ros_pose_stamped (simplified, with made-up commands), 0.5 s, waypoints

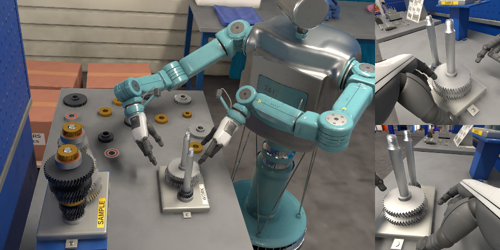R 628 -174 83, -30 52 -80, 87 48 -1, 55, tips 15 -1 124, 15 94 125, 6 44 74. L 537 -62 98, 28 -47 -84, -86 -52 0, 56, tips 15 2 124, 15 -95 125, 6 -43 74. Base. Camera 1396 454 879, -68 -46 -57, -61 78 10
right_pose: {position: {x: 0.6276, y: -0.1738, z: 0.0832}, orientation: {x: -0.483, y: -0.817, z: -0.155, w: 0.274}}
right_gripper: {position: 0.0545}
right_thumb: {thumb_x: 0.0150, thumb_y: -0.0007, thumb_z: 0.1241}
right_index: {index_x: 0.0148, index_y: 0.0939, index_z: 0.1248}
right_middle: {middle_x: 0.0062, middle_y: 0.0438, middle_z: 0.0740}
left_pose: {position: {x: 0.5365, y: -0.0622, z: 0.0984}, orientation: {x: 0.835, y: -0.471, z: 0.248, w: 0.142}}
left_gripper: {position: 0.0564}
left_thumb: {thumb_x: 0.0146, thumb_y: 0.0020, thumb_z: 0.1240}
left_index: {index_x: 0.0149, index_y: -0.0953, index_z: 0.1250}
left_middle: {middle_x: 0.0062, middle_y: -0.0433, middle_z: 0.0738}
base: {forward: 0.0000, left: 0.0000, turn_left: 0.000}

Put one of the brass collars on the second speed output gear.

right_pose: {position: {x: 0.5956, y: -0.2860, z: 0.0780}, orientation: {x: -0.535, y: -0.794, z: -0.152, w: 0.246}}
right_gripper: {position: 0.0388}
right_thumb: {thumb_x: 0.0151, thumb_y: 0.0109, thumb_z: 0.1241}
right_index: {index_x: 0.0149, index_y: 0.0800, index_z: 0.1248}
right_middle: {middle_x: 0.0062, middle_y: 0.0438, middle_z: 0.0733}
left_pose: {position: {x: 0.4458, y: -0.1238, z: 0.0945}, orientation: {x: 0.759, y: -0.597, z: 0.185, w: 0.180}}
left_gripper: {position: 0.0651}
left_thumb: {thumb_x: 0.0155, thumb_y: 0.0079, thumb_z: 0.1240}
left_index: {index_x: 0.0157, index_y: -0.1012, index_z: 0.1249}
left_middle: {middle_x: 0.0062, middle_y: -0.0432, middle_z: 0.0741}
base: {forward: 0.0005, left: 0.0003, turn_left: 0.000}
